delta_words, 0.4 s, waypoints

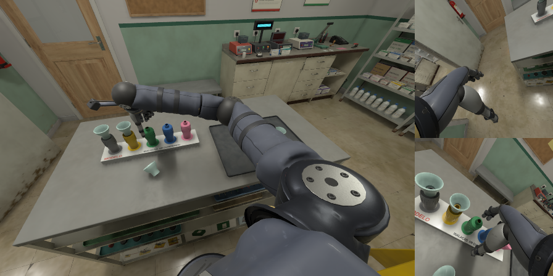R -272 399 476, -1 100 0, -26 0 97, 82, tips 15 -4 125, 24 93 126, 6 94 125, -10 40 64, -22 41 57. L -578 284 -183, 0 100 0, 65 0 -76, 96, tips 15 12 123, 21 -106 124, 4 -106 125, -13 -107 122, -28 -104 102. Base. Head -41 45. Camera 579, 0 70 71, 100 0 0

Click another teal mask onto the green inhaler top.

R down 35 tipaway 0 close 4t500504500i500500500m500500500r500500502l500499502 L right 0 B500500500
